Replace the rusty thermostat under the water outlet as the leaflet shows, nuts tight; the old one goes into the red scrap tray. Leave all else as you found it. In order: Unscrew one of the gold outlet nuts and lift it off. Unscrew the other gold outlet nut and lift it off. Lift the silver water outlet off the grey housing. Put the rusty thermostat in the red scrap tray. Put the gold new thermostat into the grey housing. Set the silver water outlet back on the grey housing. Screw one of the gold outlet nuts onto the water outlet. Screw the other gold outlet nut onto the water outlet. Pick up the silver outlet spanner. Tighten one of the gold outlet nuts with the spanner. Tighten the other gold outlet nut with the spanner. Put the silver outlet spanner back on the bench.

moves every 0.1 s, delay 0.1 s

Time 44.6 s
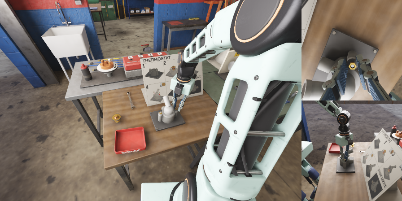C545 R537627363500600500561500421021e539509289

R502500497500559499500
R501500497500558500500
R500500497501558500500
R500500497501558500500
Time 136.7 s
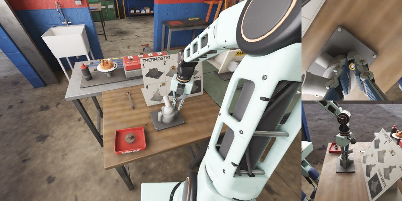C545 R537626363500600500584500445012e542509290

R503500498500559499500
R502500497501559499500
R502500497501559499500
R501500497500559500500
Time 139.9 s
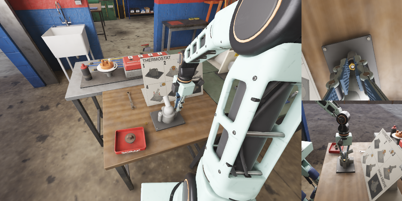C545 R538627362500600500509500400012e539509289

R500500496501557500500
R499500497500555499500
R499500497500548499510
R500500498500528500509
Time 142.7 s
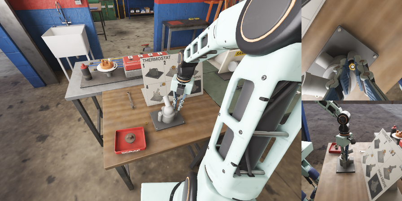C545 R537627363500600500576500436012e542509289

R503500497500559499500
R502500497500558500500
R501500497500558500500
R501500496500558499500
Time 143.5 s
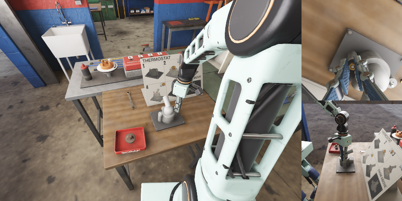C545 R538627361500600500431500427018e537508288

R500500499500510500500
hold
R499500501500496500500
R500500502500475500500
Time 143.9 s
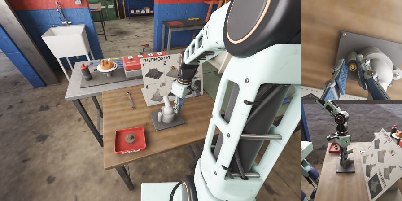C545 R538627361500600500430500428021e536508288

R501500502499453500500
R502500503499443500500
R501500504500440500500
R500500504500440500500
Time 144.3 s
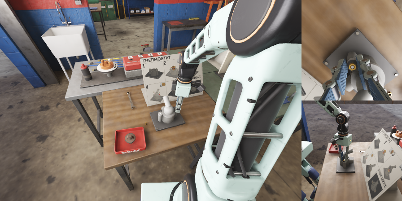C545 R538627362500600500502500400021e538509289

R499500503500441500500
R498500503500442500500
R498500502499442500500
R498500502499447500500
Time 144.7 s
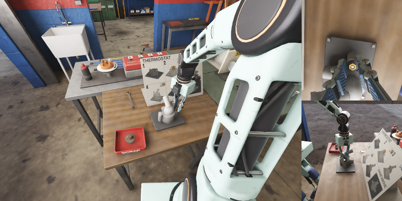C545 R537627363501600500579500438021e541509290

R498500502500453501479
R498500500500472501500
R499500500500490500500
hold
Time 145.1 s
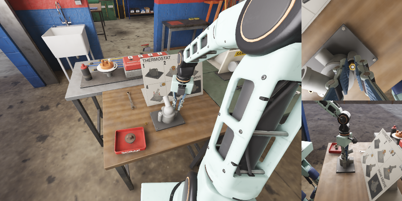C545 R537627364500600500598500479012e543509290

hold
hold
R502500499500525500500
R503500499500550500500e497500499
R503500498500558500500
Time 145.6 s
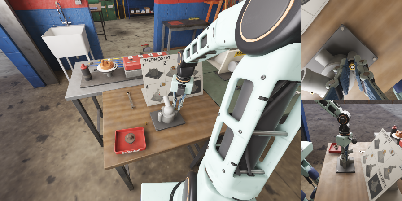C545 R537627363500600500589500454012e542509290

R503500497500558499500
R502500497500559499500
R501500496500558499500
R501500496500559500500
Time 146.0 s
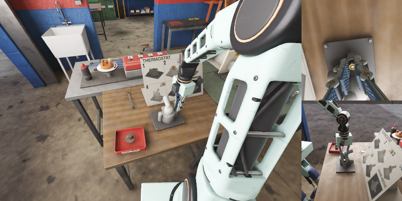C545 R538627362500600500521500402012e539509289

R500500496500558500500
R499500497500554499500
R499500497500547499510
R500500498500527500509
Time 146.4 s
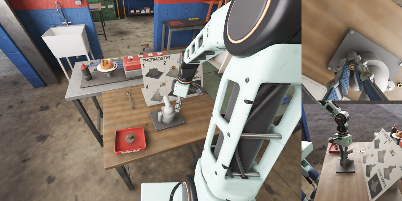C545 R538627361500600500435500424015e536508288

R500500500500509500500
hold
R499500500500496500500
R501500501500475500500
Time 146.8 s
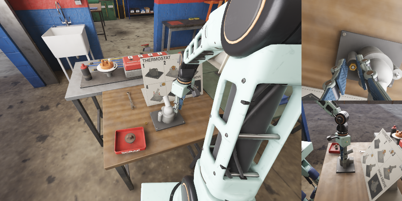C545 R538627361500600500430500428021e535508288

R501500502500453500500
R501500503499443500500e510501503
R501500504499441500500
R501500504500440500500
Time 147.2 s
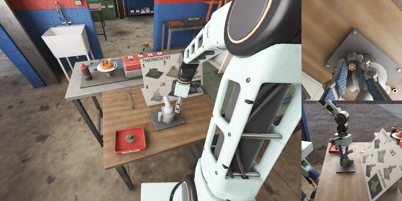C545 R538627362501600500501500400021e539509289

R498500503500440501500
R498500503500441500500
R498500503500442500500
R497500502499447500500
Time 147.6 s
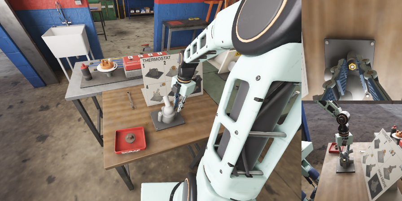C545 R538627363500600501572500430021e541509289

R498500501499453500479
R499500501500472500500
R500500500500491500500
hold
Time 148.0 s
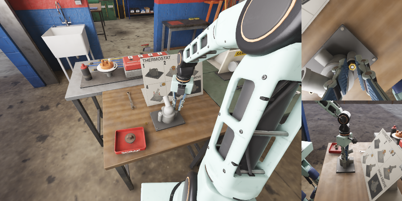C545 R537627364500600500598500479013e543509290

R500500500500500500500
hold
R500500500500504500500
R502500499500525500500
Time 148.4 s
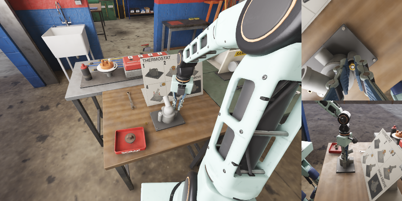C545 R537627364500600500598500478012e543509290

R503500498500547500500
R503500498500557500500
R502500497500558500500
R502500497500558500500
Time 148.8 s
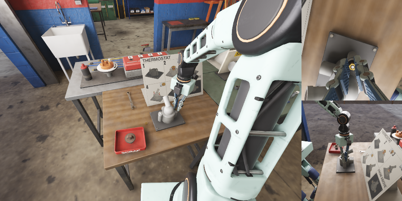C545 R538627363500600500561500420012e540509289

R501500496500558499500
R500500496500559499500e496499497
R500500496500558500500
R499500497500554500500
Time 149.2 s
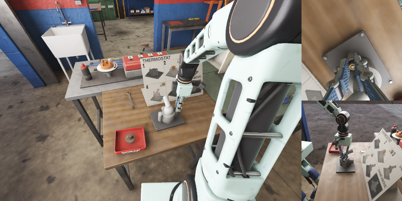C545 R538627361500600500466500406012e538508288

R499500497500547500510
R499500498500528500509
hold
hold
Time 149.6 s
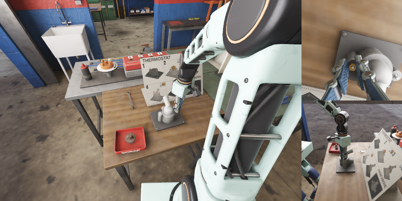C545 R538627361500600500429500430021e536508288

R500500501500496500500
R501500502500475500500
R501500502500453500500
R501500503500443500500
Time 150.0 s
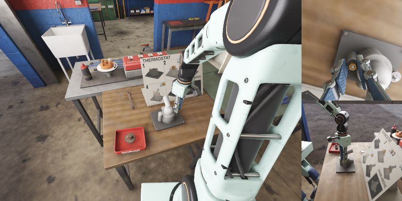C545 R538627361500600500449500414021e537508288

R501500504500441500500
R500500504500441500500
R499500503500441500500
R498500503499441500500
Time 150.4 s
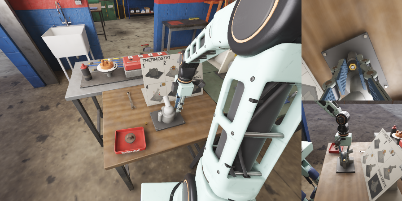C545 R538627363500600500545500411021e540509289

R498500503499442500500
R498500502500446500500e510501501
R498500501500454500479
R499500500500473500500
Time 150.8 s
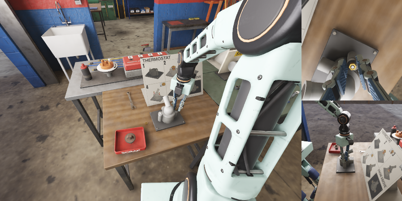C545 R537627363500600500593500463021e543509290

R499500500500490500500
hold
hold
hold
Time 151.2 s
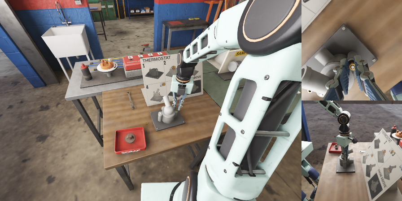C545 R537627364500600500598500479012e543509290

R500500500500504500500
R502500499500525500500
R503500498500547500500
R503500498500557500500
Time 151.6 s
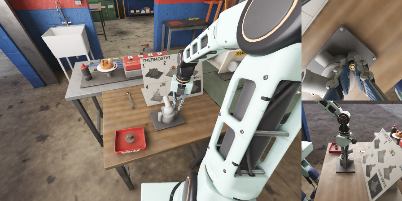C545 R537627363500600500589500454012e542509290

R502500497500559500500
R502500497500559500500
R501500496500558500500
R500500496500559499500
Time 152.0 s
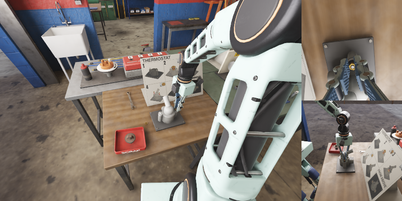C545 R538627362500600500510500400012e539509289

R500500496500558499500
R499500497500554500500
R499500497500546500510
R499500498500528500509
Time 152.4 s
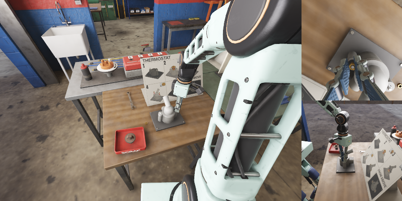C545 R538627361500600500435500424013e536508288

R500499499500510500500
R500500500
R500500501500495500500
R501500502500475500500
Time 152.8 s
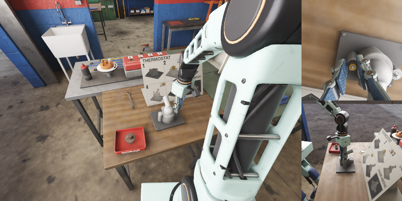C545 R538627361500600500429500429021e535508288

R501500503500453500500
R501500503499443500500e510501503
R501500503499441500500
R500500504500441500500
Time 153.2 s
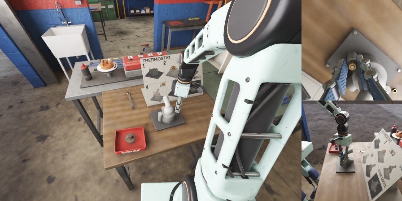C545 R538627362500600500502500400021e539509289

R498500503500441501500
R498500503500442500500
R499500503500441500500
R498500502500445500500
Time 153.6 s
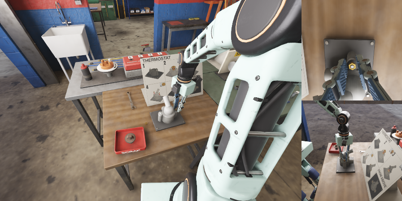C545 R537627363500600500579500439021e541509290

R498500501500454500479
R498500501499472500500
hold
R500500500500499500500
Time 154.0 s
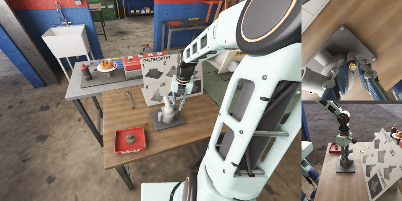C545 R537627364500600500598500479021e543509290

hold
hold
hold
hold
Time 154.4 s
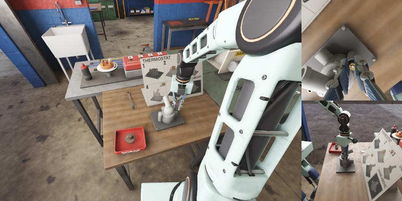C545 R537627364500600500598500479012e543509290

hold
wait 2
R502500499500525500500
R503500499500550500500
R503500498500559500500
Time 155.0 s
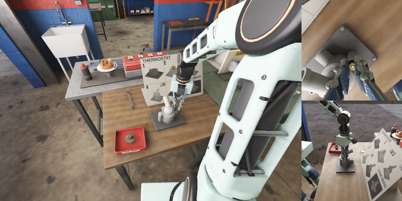C545 R537627363500600500583500445012e541509290

R503500497500558500500
R502500497500558499500
R501500497500559499500
R501500496500559499500e496499497
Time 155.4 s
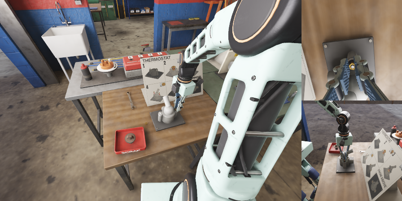C545 R538627362500600500510500400012e538509289

R500500496500558500500
R499500497500555500500
R499500497500547499510
R500500498500528499509
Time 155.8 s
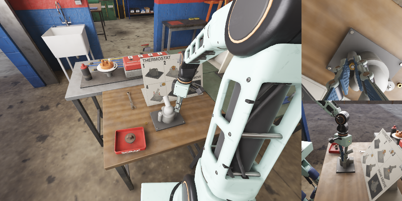C545 R538627361500600500441500419012e536508288

R500500499500509500500
R500500500
R500500501500495500500
R500500502500475500500
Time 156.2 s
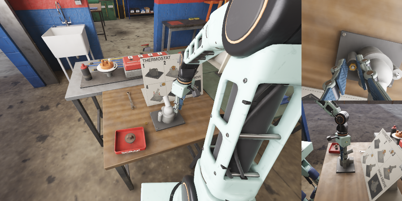C545 R538627361500600500429500429021e536508288

R501500502500453500500
R501500503500443500500
R501500503500441500500
R500500504499441500500
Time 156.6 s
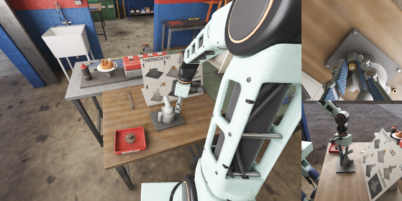C545 R538627362500600500491500400021e538508288

R499500503499441500500
R498500503500441500500
R498500502500442500500e510501501
R498500502500446500500
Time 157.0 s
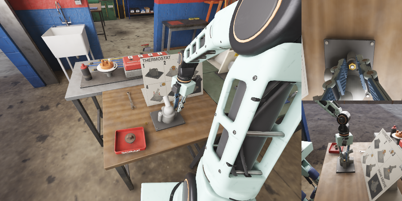C545 R538627363501600500572500430021e541509290

R498500502500453501479
R498500501500473501500
R499500500500491500500
R500500500
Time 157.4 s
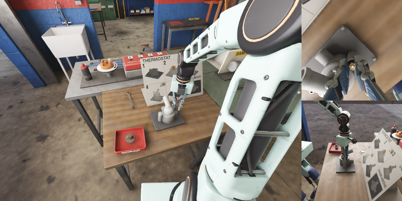C545 R537627364500600500598500478013e543509290

R500500500500504500500
R502500499500525500500
R503500499500547500500
R503500498500557500500
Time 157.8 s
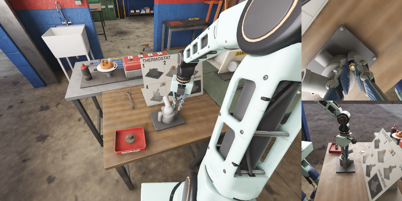C545 R537627363500600500584500445012e542509290

R503500497500559500500
R502500497500559499500
R501500497500559499500
R501500496500559500500
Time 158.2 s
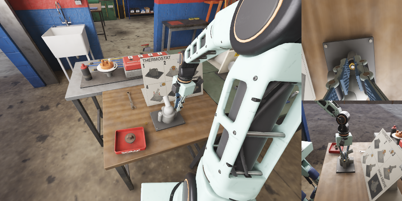C545 R538627362500600500521500402012e538509289

R500500496500558500500
R499500497500554500500
R499500497500546500510
R499500498500528500509
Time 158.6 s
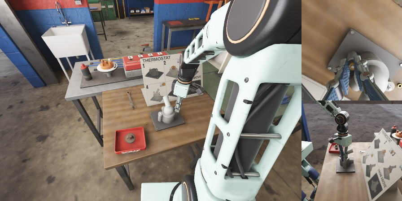C545 R538627361500600500441500419013e536508288

R500500500500510500500
R500500500
R500500500500495500500
R501500501500474500500
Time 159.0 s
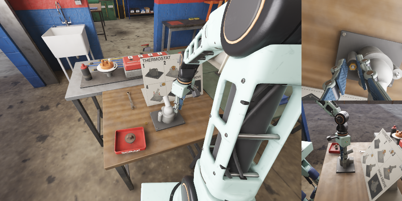C545 R538627361500600500429500430021e535508287

R502500503499453500500
R501500503499443500500e510502503
R500500504500442500500
R500500504500441500500
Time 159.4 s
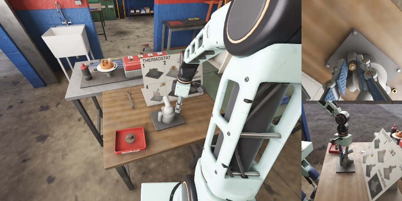C545 R538627362500600500502500400021e539509289

R498500503500441500500
R498500503500442500500
R498500502500441500500
R498500502499446500500
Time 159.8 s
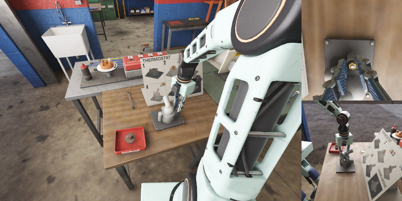C545 R537627363500600500579500438021e541509289

R498500501499453500479
R499500501500472501500
hold
R500500500500499500500
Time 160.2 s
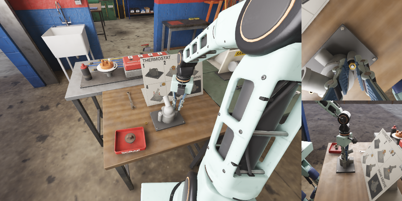C545 R537627364500600500598500479013e543509290

hold
hold
R501500499500522500500
R503500499500543500500
